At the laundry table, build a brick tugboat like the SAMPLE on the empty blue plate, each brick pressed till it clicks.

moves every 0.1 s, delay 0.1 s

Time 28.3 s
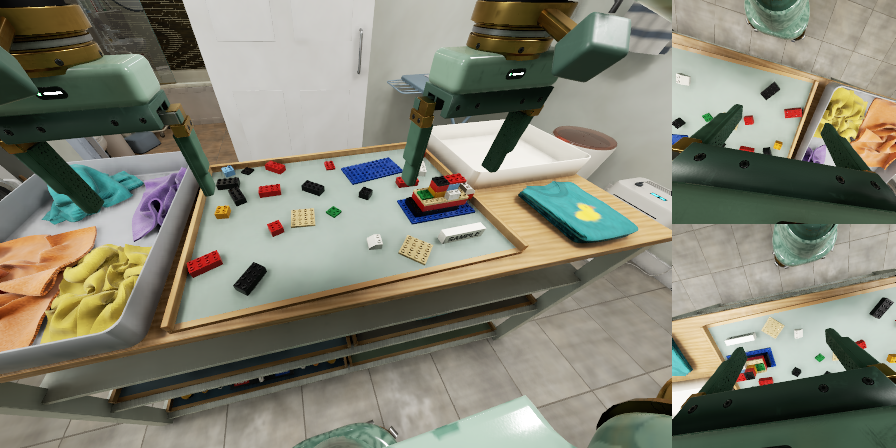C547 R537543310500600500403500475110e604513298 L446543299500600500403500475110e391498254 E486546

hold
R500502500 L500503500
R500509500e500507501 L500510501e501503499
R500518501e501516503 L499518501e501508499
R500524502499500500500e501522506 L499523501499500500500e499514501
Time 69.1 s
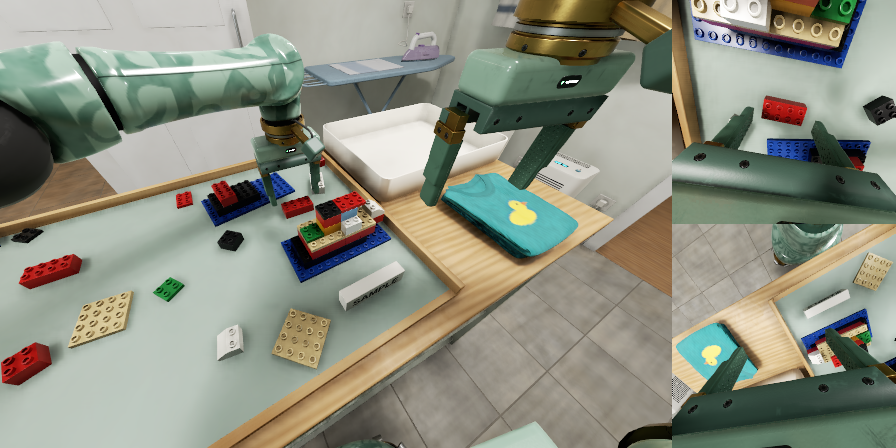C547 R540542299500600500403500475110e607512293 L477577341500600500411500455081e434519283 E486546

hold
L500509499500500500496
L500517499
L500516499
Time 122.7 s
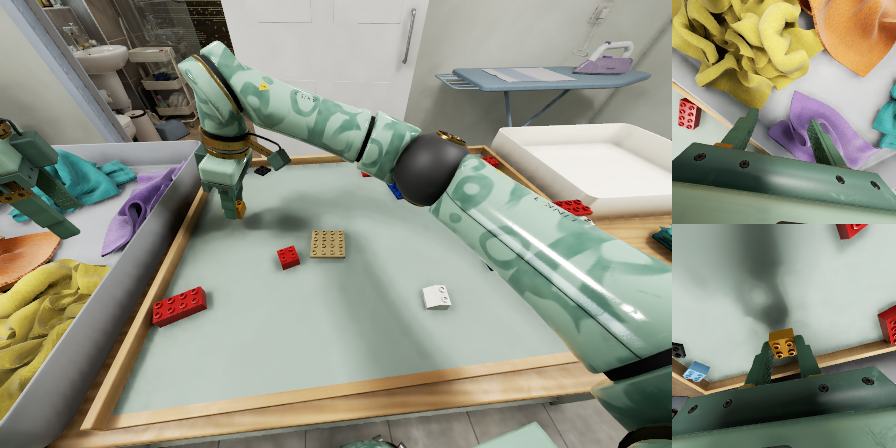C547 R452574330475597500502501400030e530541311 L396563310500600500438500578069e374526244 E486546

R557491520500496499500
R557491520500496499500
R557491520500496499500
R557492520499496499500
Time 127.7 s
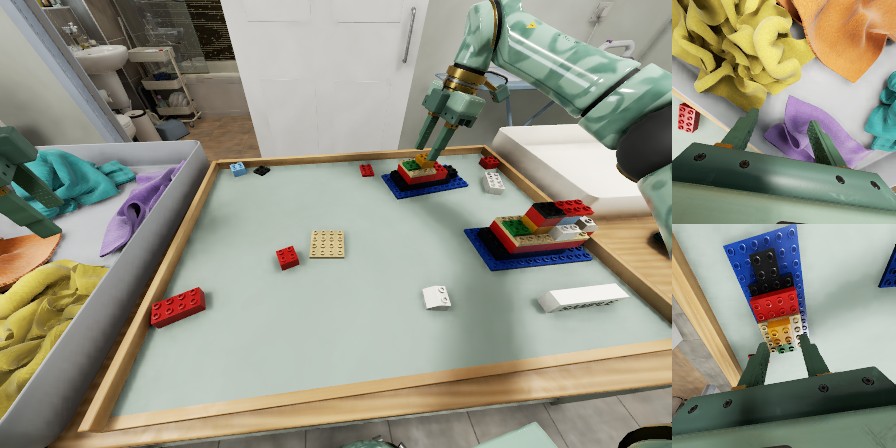C547 R549563364477597494526501403042e595530306 L390561308500600500438500578069e372525241 E486546

R451501464501497497500e490509506 L482507495
R449504462501498498500 L494502499500500501500
R449505461500498498500
R449505462500497498500
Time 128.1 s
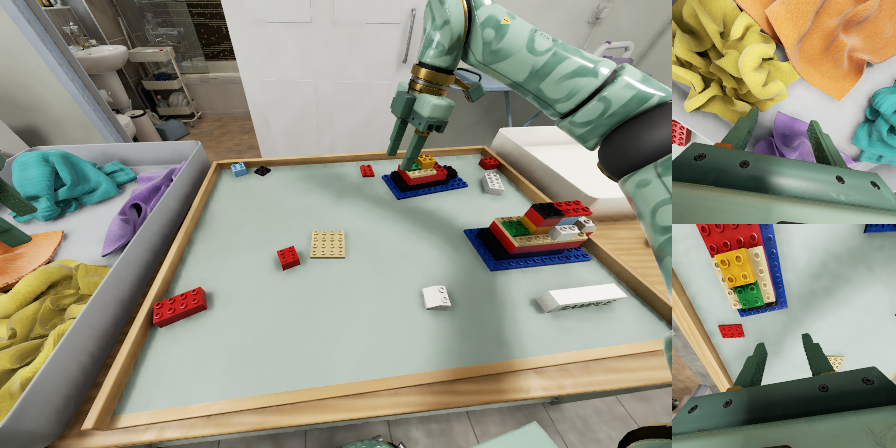C547 R528562349482598496530501404049e591532308 L381563306500600500438500579069e370528238 E486546

R449505462501497497500
R449505462501497497500
R449505461500497498500
R449505462500497498500
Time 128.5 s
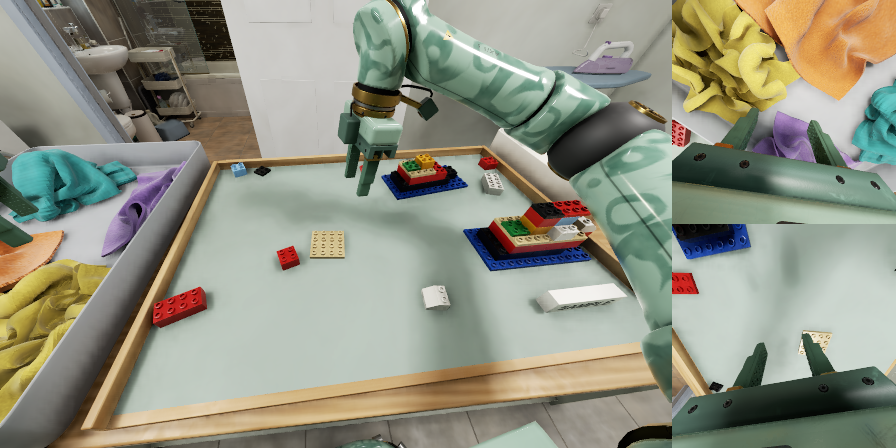C547 R506565333488599497534501406049e578534313 L381563306500600500438500579069e370528238 E486546

R449504462501498498500
R449504461501498498500
R449505462501497498500
R449505462501497498500
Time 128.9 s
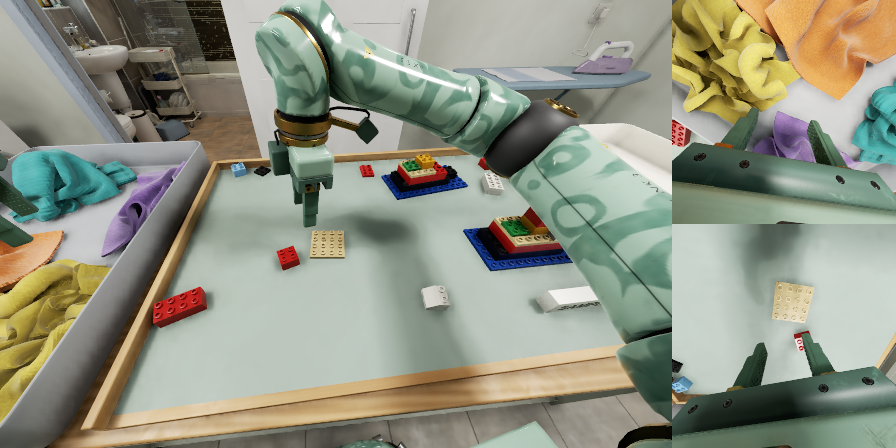C547 R483567316492600497537501407049e557534316 L381563306500600500438500579069e370528238 E486546

R449504462501497498500
R450504462501498498500
R450505462501498498500
R451506463501497498500
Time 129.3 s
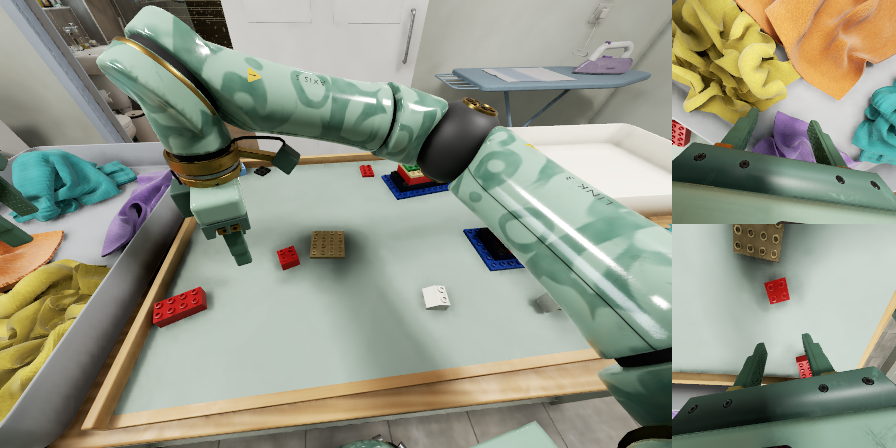C547 R461569299496600499541500409049e532533311 L381563306500600500438500579069e370528238 E486546

R457510468501497498500
R467514475501498499500
R482513487
R494508497
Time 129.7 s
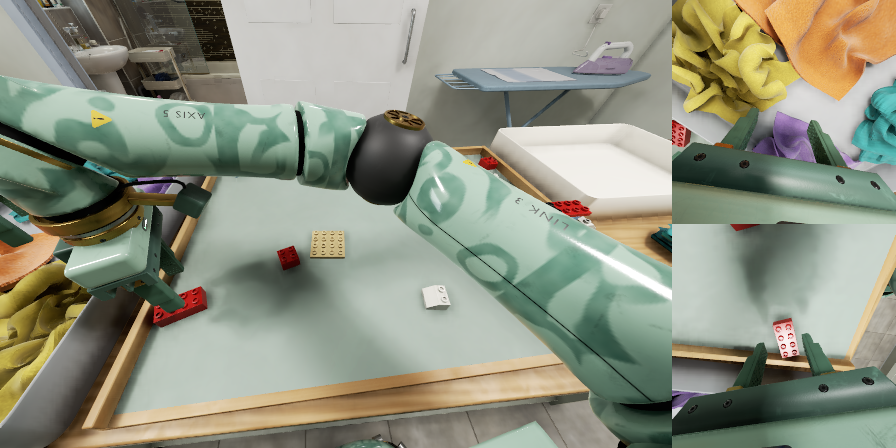C547 R442574285500600500544500410049e512532300 L381563306500600500438500579069e370528238 E486546

R500505501
R501503500500500500500
R500501500e499504500
Re499504500
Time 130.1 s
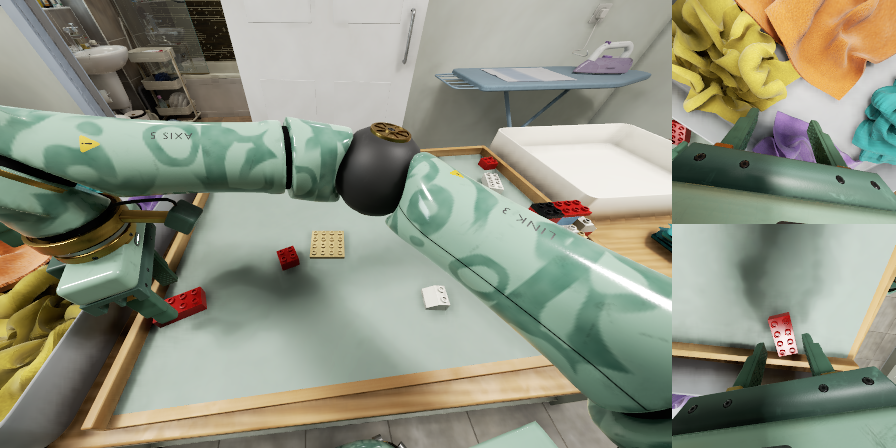C547 R441577285500600500544500410049e510535299 L381563306500600500438500579069e370528238 E486546

hold
hold
R501508500500500500496
R502517501
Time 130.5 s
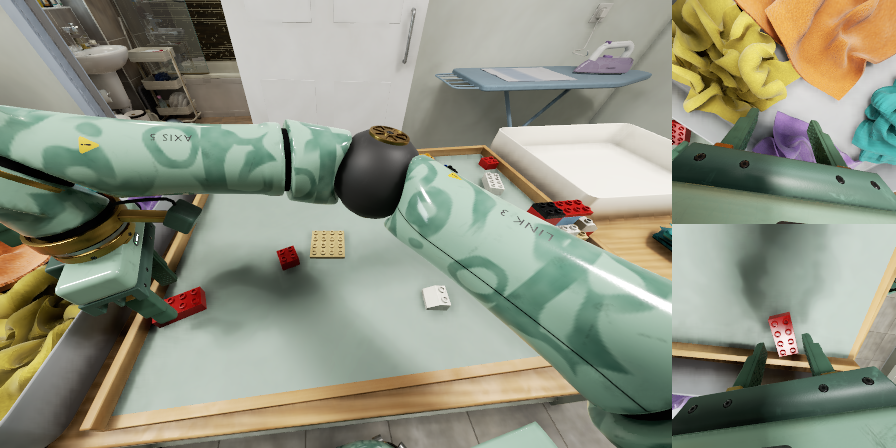C547 R441577284500600500544500410049e510535299 L381563306500600500438500579069e370528238 E486546

R502516501
R501510500
R500505499
R500502499500500500460
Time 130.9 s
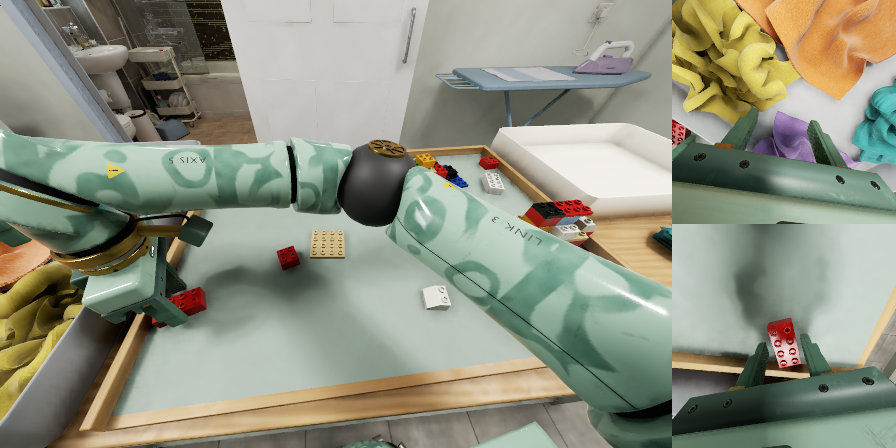C547 R441583285500600500544500410045e511539299 L381563306500600500438500579069e370528238 E486546

R500501500500500500460
R500500500500500500490
R500500500500500500490
R502500500500500500490
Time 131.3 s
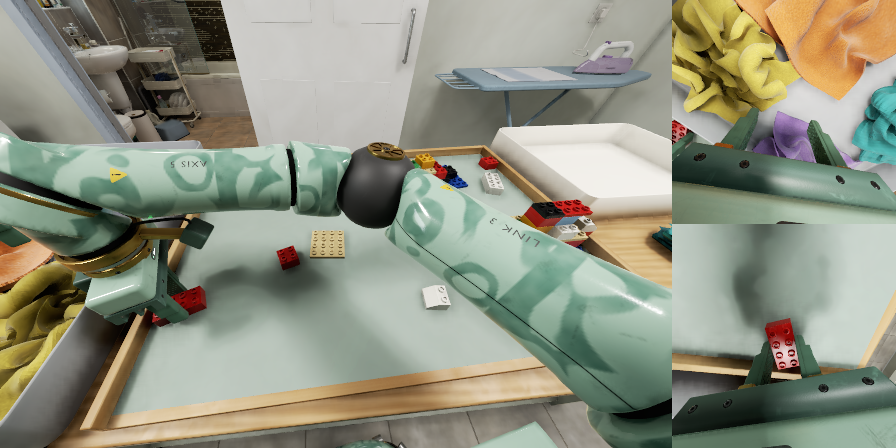C547 R441583285500600500544500410030e511540299 L381563306500600500438500579069e370528238 E486546

R510499501
R517498502
R513499501
R505501499
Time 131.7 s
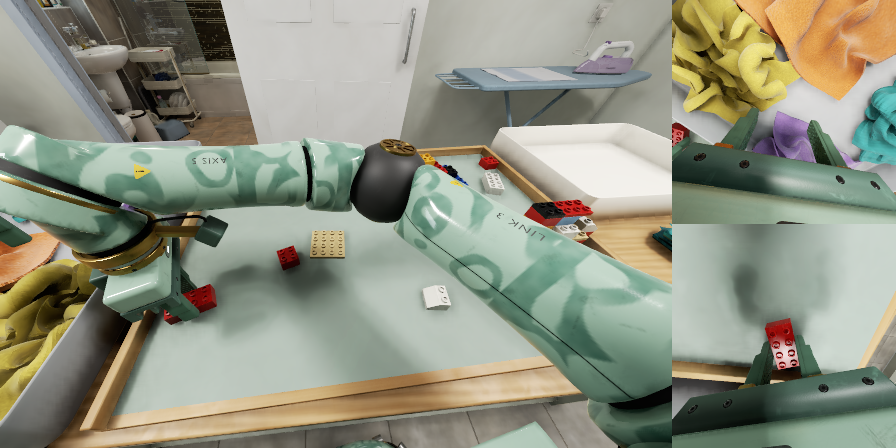C547 R445583286500600500544500410030e514540302 L381563306500600500438500579069e370528238 E486546

hold
R500500499500500500513
hold
hold
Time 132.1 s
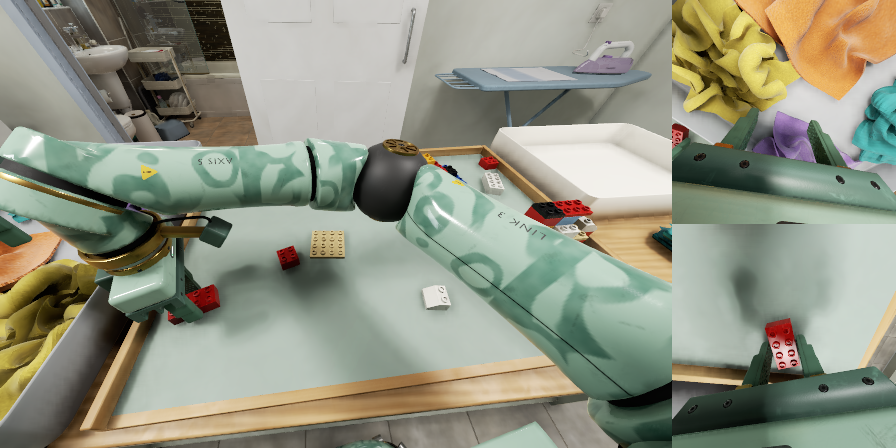C547 R446584285500600500544500410044e515540302 L381563306500600500438500579069e370528238 E486546

hold
R500498500
R500490500
R501483499501497500500
R501486499501481500500
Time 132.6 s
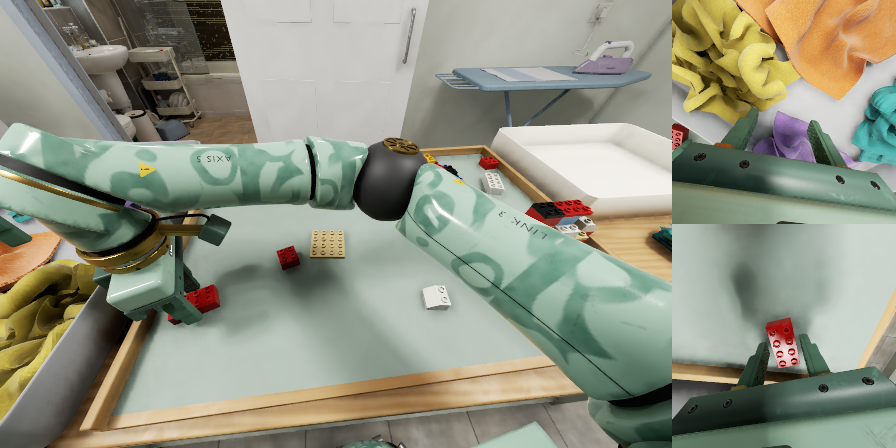C547 R446582286500600500544500410043e515539302 L382563306500600500438500579069e370528238 E486546

R500492499500465500500
R500495500500459500500
R500495500500457500500
R501495500500457500500
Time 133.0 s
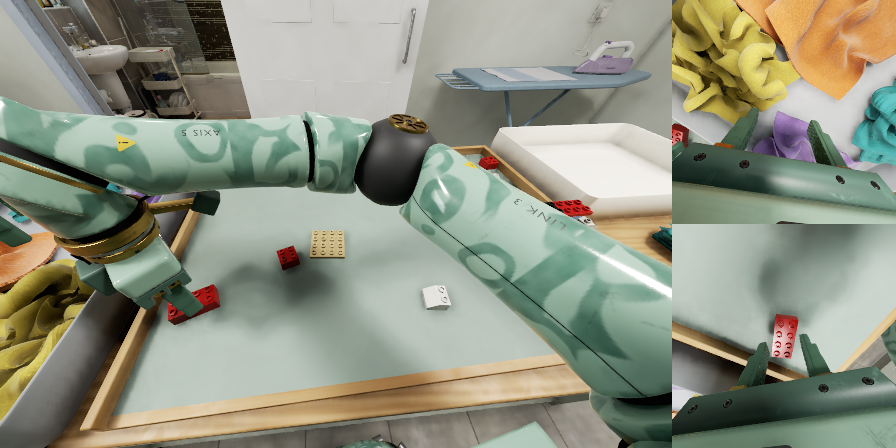C547 R446578285500600501578500438043e515533302 L382563306500600500438500579069e370528238 E486546

R500495499500457500538e501491499
R501496499500457500500e500492499
R501496499500458500500e503492500
R501495500500462500500
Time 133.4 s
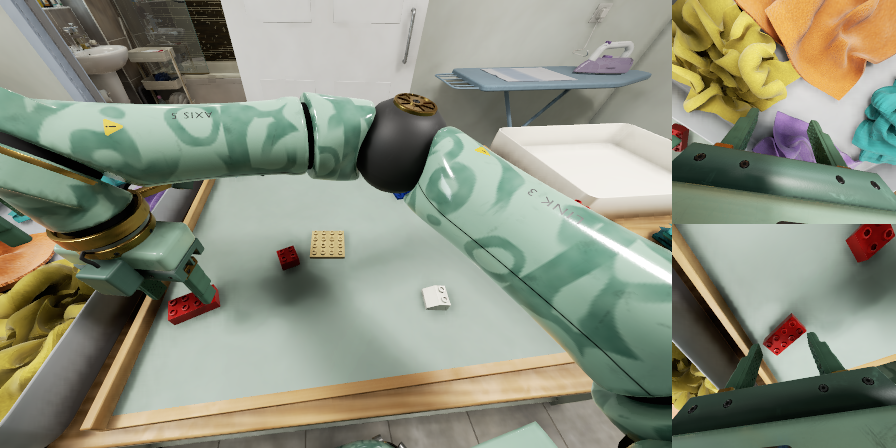C547 R446576285500600500600500499078e516528302 L381563306500600500438500579069e370528238 E486546

R500496500500468500500
R500500499500481501500
R501504499
R501505500
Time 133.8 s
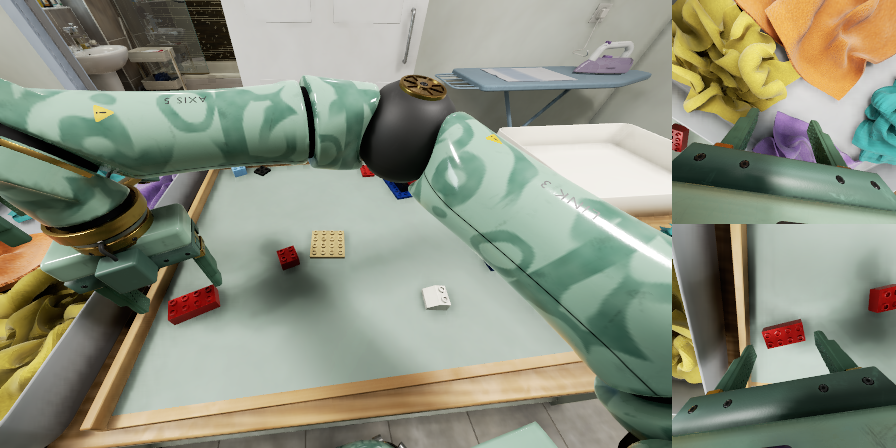C547 R446575285500600500590500544081e516525302 L382563306500600500438500579069e370528238 E486546

hold
hold
hold
R500510499500500499496
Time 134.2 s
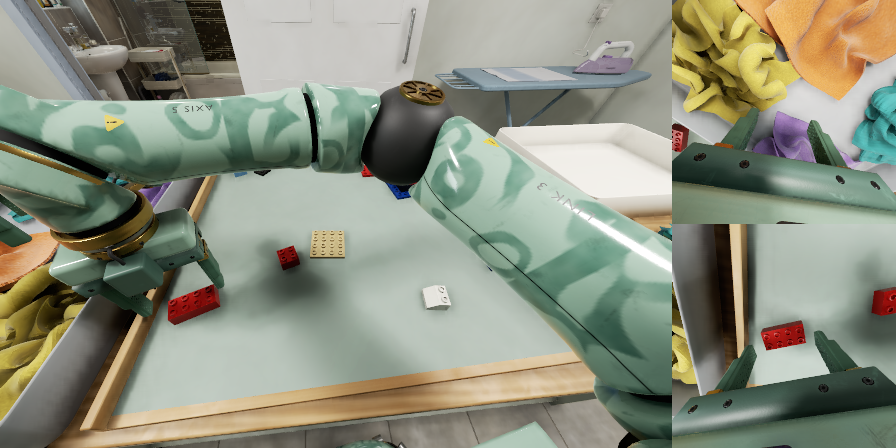C547 R446576285500600500590500544081e517526302 L382563306500600500438500579069e370528238 E486546

R499519499
R499517500
R500511500
R501505499
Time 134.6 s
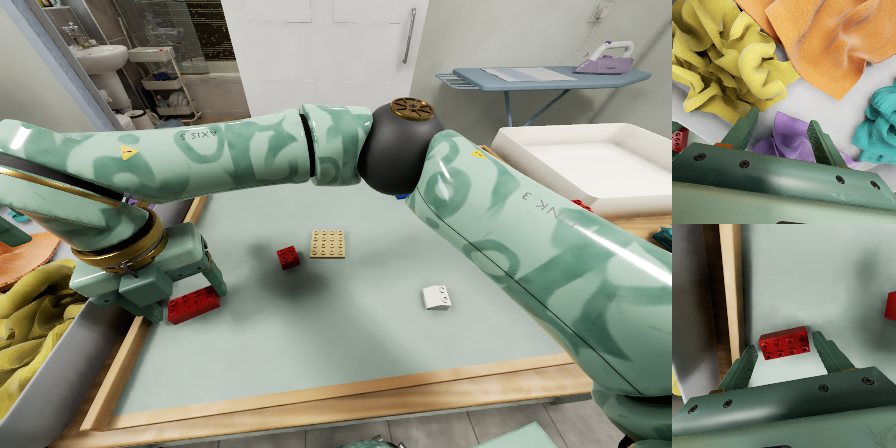C547 R446583285501600500590499544077e516530302 L382563306500600500438500579069e370528238 E486546

R501502499501500500460
R500501499501500500460
R500500500500500500490
R500500500500500500490
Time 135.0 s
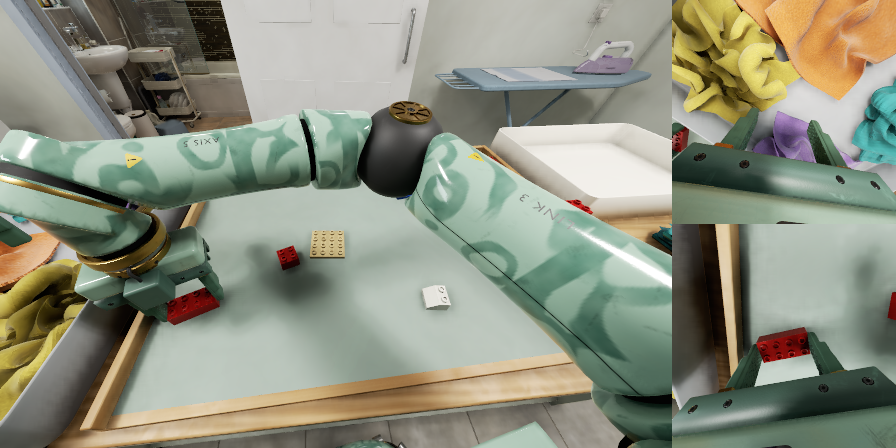C547 R446584285500600501590499544062e516531302 L381563306500600500438500579069e370528238 E486546

R501497500500500500490
R501482500500501500500
R504467502500503500500
R519466512500510500500
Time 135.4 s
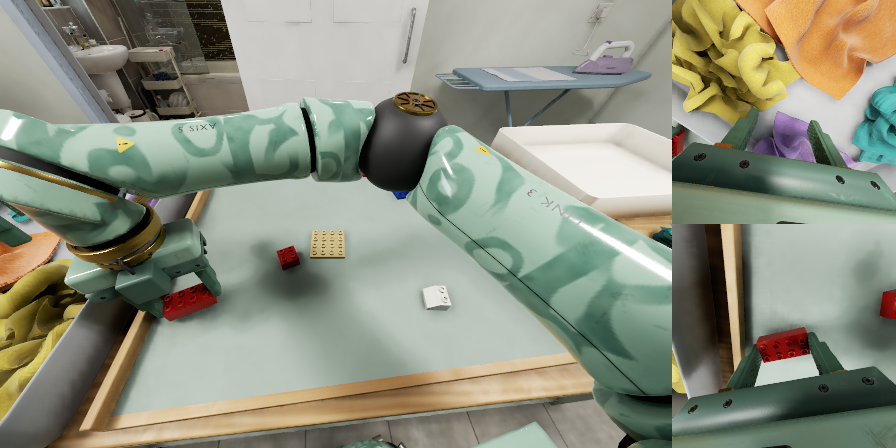C547 R446578286500600500590499543062e516529302 L382563306500600500438500579069e370528238 E486546

R536475525500517500500
R546485532499519500500e546497522
R550491534499519499500e549501520
R550494534500519499500
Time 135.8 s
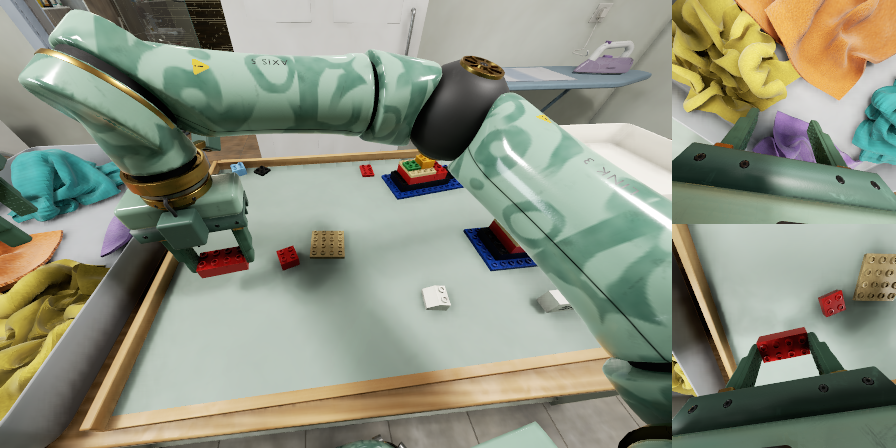C547 R462569297500600500598500520062e530523308 L381563306500600500438500579069e370528238 E486546

R550495534500520499500
R551495534500520499500
R551495535500519499500
R551494535500520499500
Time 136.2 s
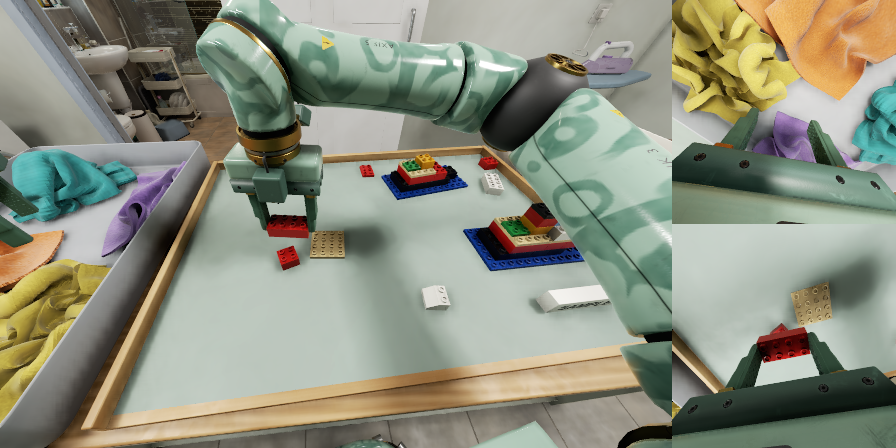C547 R484567312500600500600500491062e553523314 L381563306500600500438500579069e370528238 E486546

R551494535500520499500
R551495534500519499500
R551495534500519499500
R550494535501520500500
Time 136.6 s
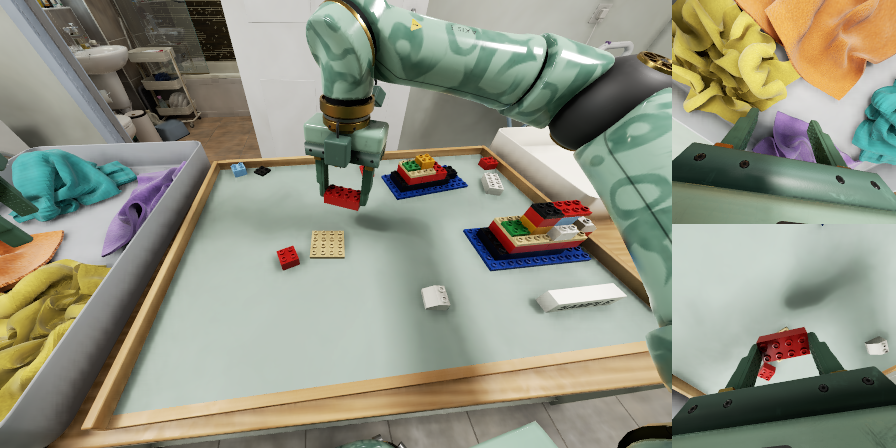C547 R506564327500600499593500462062e573523313 L381563306500600500438500579069e370528238 E486546

R550494535501520500500
R551495534500520499500
R550494534500519499500
R550494534501519499500
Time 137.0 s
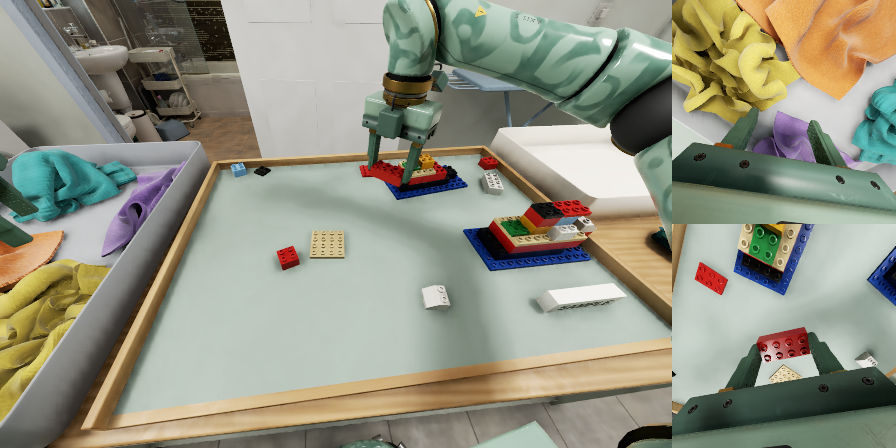C547 R531561344499600499575500434062e591522307 L381563306500600500438500579069e370528238 E486546

R551495534501520499500
R551495535500520500500
R550495535500519500500
R550496534501519499500
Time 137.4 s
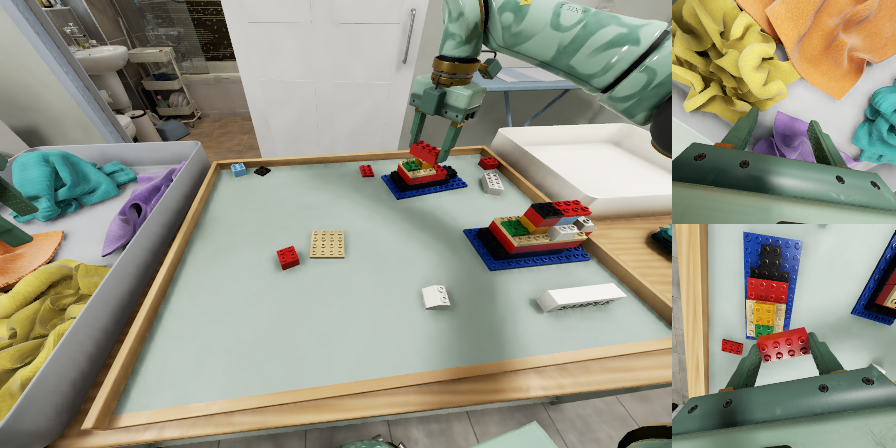C547 R550559358499600499555500416062e595521304 L381563306500600500438500579069e370528238 E486546

R547500532501519499500
R533516522501517499500
R518530512501514499500
R507525505501509499500
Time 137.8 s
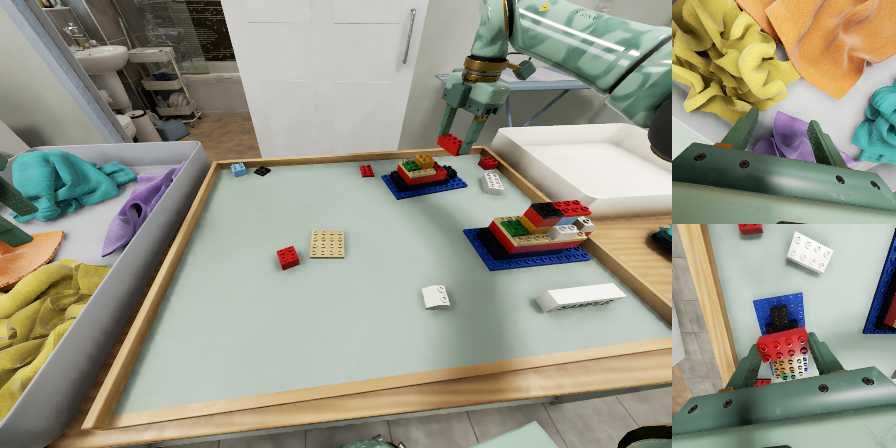C547 R567564369499600500531500405062e596522304 L381563306500600500438500579069e370528238 E486546

R502513501
R500505499
hold
R500500500
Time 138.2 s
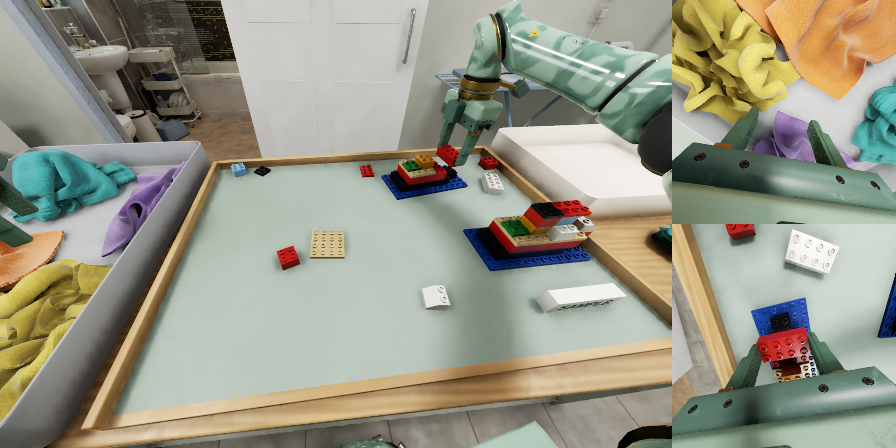C547 R568569370500600501525501403062e597527305 L381563306500600500438500579069e370528238 E486546

hold
hold
R500503499
R500507500
R500508500
